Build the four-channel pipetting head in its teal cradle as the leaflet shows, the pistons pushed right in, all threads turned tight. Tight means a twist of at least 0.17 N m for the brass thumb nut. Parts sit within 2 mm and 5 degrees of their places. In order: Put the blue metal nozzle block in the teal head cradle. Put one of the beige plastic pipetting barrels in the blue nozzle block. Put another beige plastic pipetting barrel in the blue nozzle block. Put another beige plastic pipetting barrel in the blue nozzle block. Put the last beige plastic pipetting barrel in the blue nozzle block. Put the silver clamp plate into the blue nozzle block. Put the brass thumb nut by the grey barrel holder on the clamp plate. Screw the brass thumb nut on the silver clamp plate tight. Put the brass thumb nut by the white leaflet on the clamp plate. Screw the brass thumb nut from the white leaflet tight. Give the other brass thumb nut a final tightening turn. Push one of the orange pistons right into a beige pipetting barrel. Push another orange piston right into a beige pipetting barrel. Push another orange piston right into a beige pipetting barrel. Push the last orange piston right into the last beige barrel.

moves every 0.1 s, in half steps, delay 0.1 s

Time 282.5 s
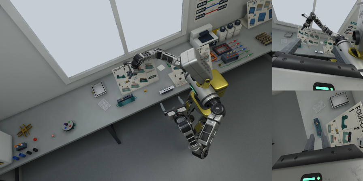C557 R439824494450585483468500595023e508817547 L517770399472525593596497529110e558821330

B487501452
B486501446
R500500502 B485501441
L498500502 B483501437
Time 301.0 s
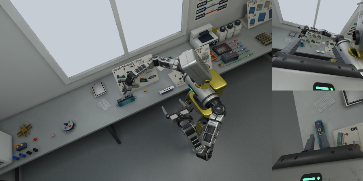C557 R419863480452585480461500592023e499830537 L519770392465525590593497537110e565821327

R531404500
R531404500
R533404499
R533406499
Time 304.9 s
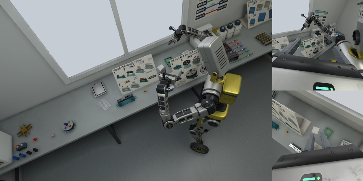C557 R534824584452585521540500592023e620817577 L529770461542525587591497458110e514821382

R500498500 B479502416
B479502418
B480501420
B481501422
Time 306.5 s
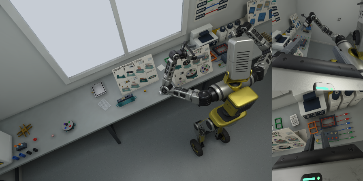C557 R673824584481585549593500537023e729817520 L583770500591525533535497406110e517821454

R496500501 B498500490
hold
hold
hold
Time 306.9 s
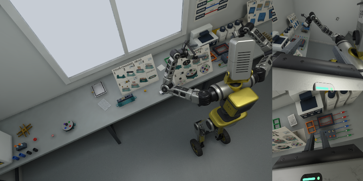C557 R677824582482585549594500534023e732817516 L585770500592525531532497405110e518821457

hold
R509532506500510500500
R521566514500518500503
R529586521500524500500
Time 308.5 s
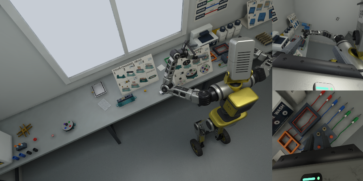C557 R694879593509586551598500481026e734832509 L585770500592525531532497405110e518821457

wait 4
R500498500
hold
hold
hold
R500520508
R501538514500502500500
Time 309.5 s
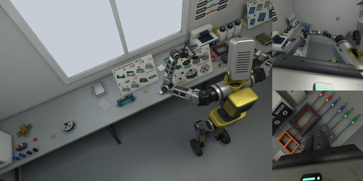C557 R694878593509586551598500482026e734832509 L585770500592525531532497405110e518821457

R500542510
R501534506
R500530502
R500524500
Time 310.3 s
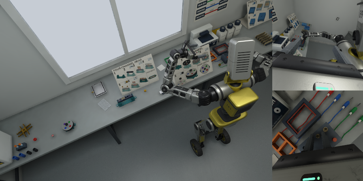C557 R694889596510586551598500481026e731837509 L585770500592525531532497405110e518821457

hold
hold
R500498500500500500474
hold
hold
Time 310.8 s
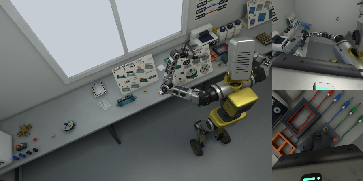C557 R694889595510586551598500481014e731837509 L585770500592525531532497405110e518821457

R500500500
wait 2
R500486500500486500500
R500474500500474500500
R500466500500470500500
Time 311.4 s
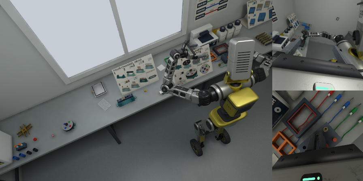C557 R694889595509586551598500482011e732836509 L585770500592525531532497405110e518821457

R500464500500474500500
R498448500500484500500
R498428500
R500406502500496500500
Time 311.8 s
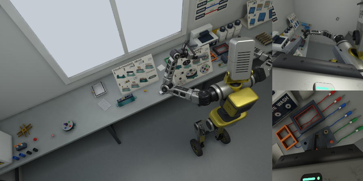C557 R694880595499586552600500502011e736831508 L585770500592525531532497405110e518821457

R498396500500492500500
R500390500500488500500
R498390500500486500500
R498388500500484500500
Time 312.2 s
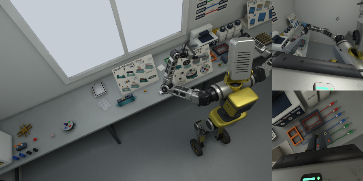C557 R694858596496585552600500508011e737825509 L585770500592525531532497405110e518821457

R498388500500484500500
R498388498500484500500
R496390499500484500500
R498392500500486500500
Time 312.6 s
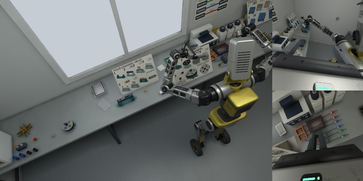C557 R693834595490585551598500520011e734819513 L585770500592525531532497405110e518821457

R498398500500486500500
R498418500500488500500
R498444500500492500500
R500472500500496500500
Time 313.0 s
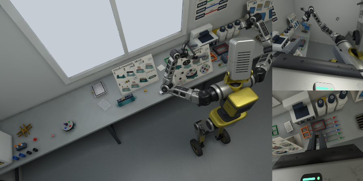C557 R693812595484585549595500530011e728811519 L585770500592525531532497405110e518821457

hold
hold
hold
hold
hold
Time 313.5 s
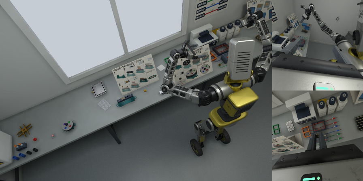C557 R693809595483586549595500532011e727810520 L585770500592525531532497405110e518821457

R500502502
hold
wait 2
B500500502
B501500506
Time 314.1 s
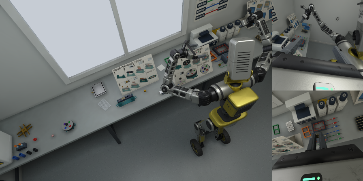C557 R693809595483586549595500532011e727810520 L585770500592525531532497405110e518821457

B503500512
B505500519
B506500525
R498500500 B507500531
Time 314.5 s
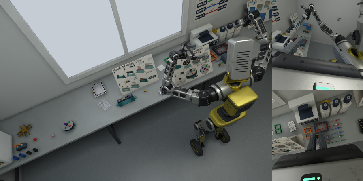C557 R685809599481585548593500536011e723810524 L582770499590525535536497407110e517821454

B509500537
R498500500 L498500498 B510501544
B512501549
R496500499 B513501554
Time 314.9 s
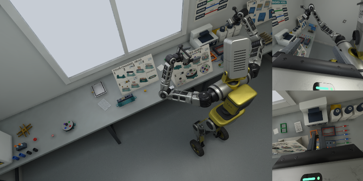C557 R662809607476586546588500547011e711810537 L572770496586525545547497412110e513821444

B514500559
B514501564
B515501568
B517501572
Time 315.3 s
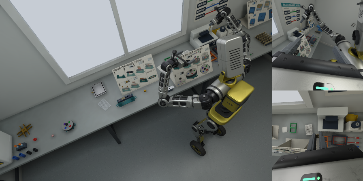C557 R626809614468586540578500562011e688810553 L558770488576525560562497422110e509821427

B518501575
B518501578
B519502580
R500498498 B519502583
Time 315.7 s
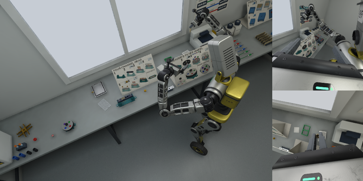C557 R581809614459586532562500578011e655810568 L542770475560525576579497438110e509821405

B519502584
B520501585
R500498500 B520501586
B520501586
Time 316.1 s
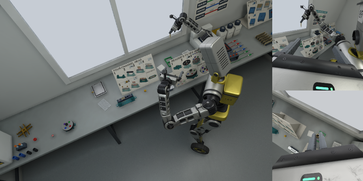C557 R531809601453586521541500591011e615810575 L529770457539525588592497460110e515821381

L500500498 B520502585
B520502584
B519502583
B518501581
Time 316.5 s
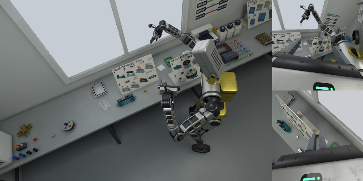C557 R486809576449586508516500599011e574810572 L521770436515525596599497485110e527821359

B518501578
B518501575
B517501572
B516501569
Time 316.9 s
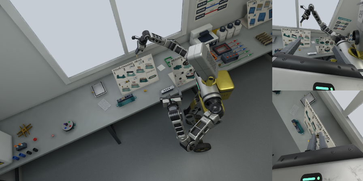C557 R452809544448586496493500600011e538810560 L519770416493525597600497508110e542821342

R502500502 B515501564
L500500502 B514501559
B512501555
B511501550
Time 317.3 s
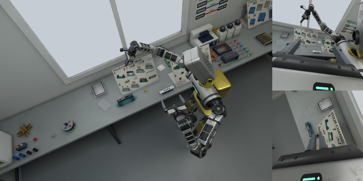C557 R431809513450586486474500597011e511810545 L520770400475525593596497527110e557821331

R502498502 B510500544
B509500538
B508500532
B506500526
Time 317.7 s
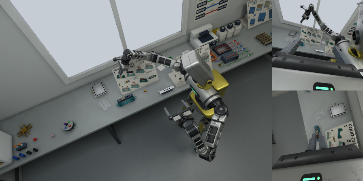C557 R420809490452586480462500592011e494810531 L523770389463525590592497539110e570821325

B504500520
R500500502 B503500513
R501500504 L498500502 B502500506
L498500502
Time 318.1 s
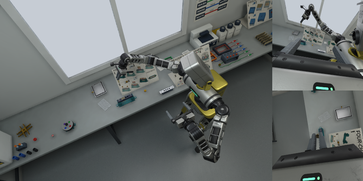C557 R417809480453586478457500590011e487810523 L524770385458525587590497544110e575821323

hold
hold
hold
hold
R505534503
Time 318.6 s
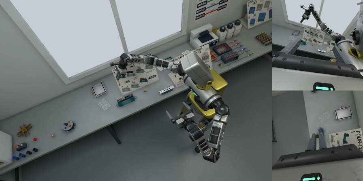C557 R417809480453585477457500590011e487810523 L524770385459525587590497543110e575821323

R511570506500502500500
R514592507
R516598507
R516604509500502500500
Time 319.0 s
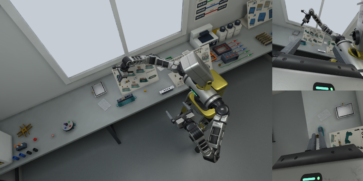C557 R419821481453585478458500591011e491815530 L524770385458525587590497544110e575821323

R516604509
R518604509
R518602507500502498500
R516600507
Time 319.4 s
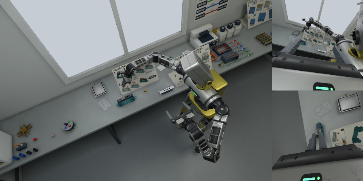C557 R422844483453585479459500591011e500819540 L524770385458525587590497544110e575821323

R514596507500502500500
R509576506
R507552505
R504528501
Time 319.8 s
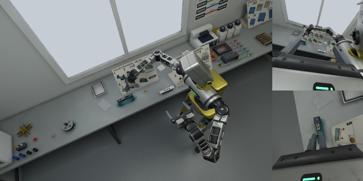C557 R425864484453586479460500592011e505820544 L524770385458525587590497544110e575821323

hold
hold
hold
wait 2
R482510493
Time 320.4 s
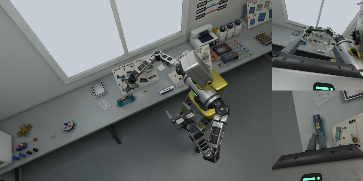C557 R426867484453586479460500592011e505820544 L524770385458525587590497544110e575821323

R467520486
R467524486
R476518491
R489522494
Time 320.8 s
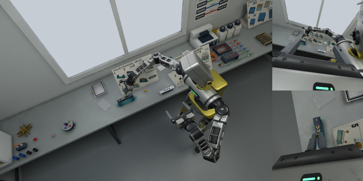C557 R421870482453586479460500592011e502825540 L524770385458525587590497544110e575821323

R496528499
R500536500
R500538500
R500536500
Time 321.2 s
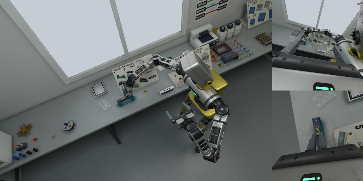C557 R419876482453586479460500592011e501828538 L524770385458525587590497544110e575821323

R500532500
R500518500
R500506500
hold
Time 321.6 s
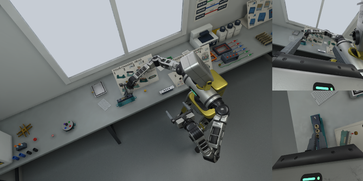C557 R419883482453586479460500592011e501830537 L524770385458525587590497544110e575821323

hold
R500512500
R500522500
R500524500
R500518500
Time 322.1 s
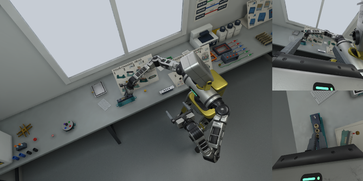C557 R419885482453586479460500592011e502831537 L524770385458525587590497544110e575821323

R500510500
R500504500500500500512
hold
hold
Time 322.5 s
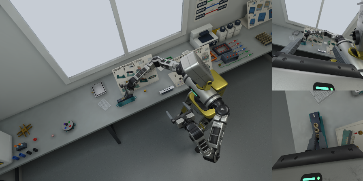C557 R419887482452585479460500592013e502832536 L524770385458525587590497544110e575821323

hold
hold
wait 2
R502466498
R503432495
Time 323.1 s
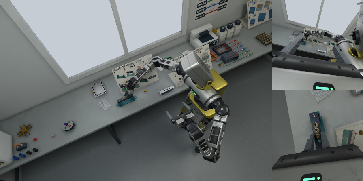C557 R419888482453586479460500592023e502832536 L524770385458525587590497544110e575821323

R508410490
R515406483
R518402478
R521402475
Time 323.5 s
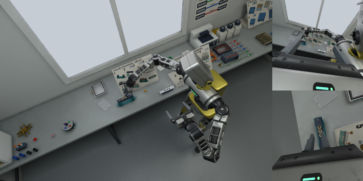C557 R420871479452586479460500592023e501826538 L524770385458525587590497544110e575821323

R523404471
R523404471
R523406471
R523406471
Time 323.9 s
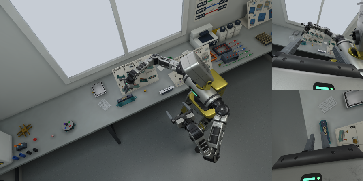C557 R425850473452586479460500592023e498823536 L524770385458525587590497544110e575821323

R522408469
R521414471
R518434478
R513456485
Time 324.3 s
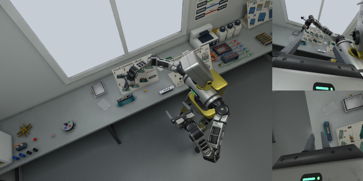C557 R430830467453586479460500592023e492819529 L524770385458525587590497544110e575821323

R506478491
hold
hold
hold
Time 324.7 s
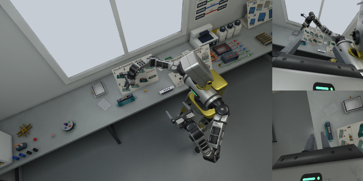C557 R432824465453586479460500592023e490818526 L524770385458525587590497544110e575821323

hold
B499500497
B498500491
R500500502 B496500484
B495500478
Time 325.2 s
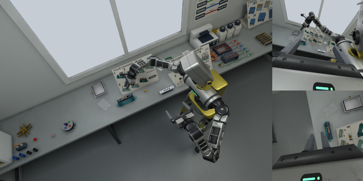C557 R432824467452586480461500592023e491818528 L524770386459525588590497543110e574821324

R500500502 B494500473
B492500467
R500500502 B491500460
R502498502500502500500 L500500502 B490501454
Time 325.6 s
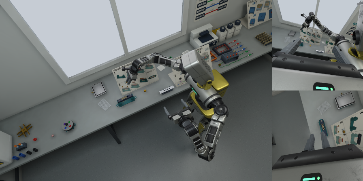C557 R437824481451586484469500595023e500818537 L522770392467525591594497535110e567821327

R500500502 B488501450
B487501445
B486501440
L500498502 B485501435
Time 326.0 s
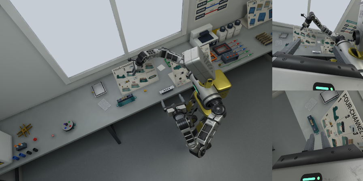C557 R449824505449586492484500599023e519818551 L519770405481525595598497521110e554821333

B484501431
L500500502 B484501428
B483501425
R500500500 B482501422
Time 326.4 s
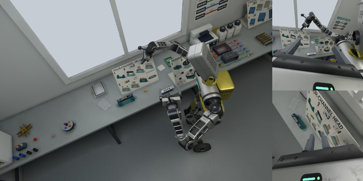C557 R470824536448586502504500600023e549818566 L519770423500525597600497500110e538821346

B481501419
R502498502 B481501417
B481502416
B481502415
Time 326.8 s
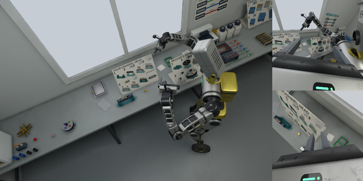C557 R503824565450586515528500596023e587818575 L523770444524525594597497476110e523821364

B480502414
B480501414
B481501415
B481502416
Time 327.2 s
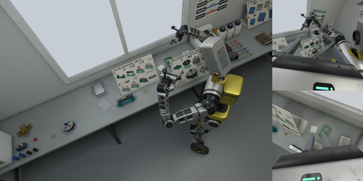C557 R545824586456586527552500585023e628818575 L533770464547525585588497452110e513821387

B481502417
B481501419
B482501421
B483501424
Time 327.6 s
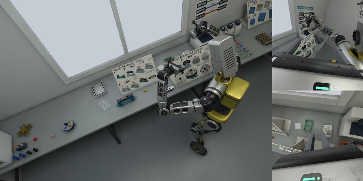C557 R589823596464586537571500570023e667818564 L547770481566525570573497432110e508821411

B483501427
B484501430
B485501434
R498500500 B486501439
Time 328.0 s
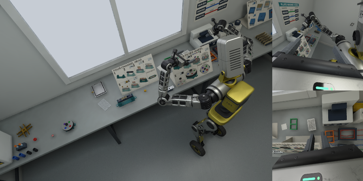C557 R624824596472586543584500555023e698818547 L561770491579525556558497419110e510821432

B487501444
B488501449
B489500454
L498500498 B491500459
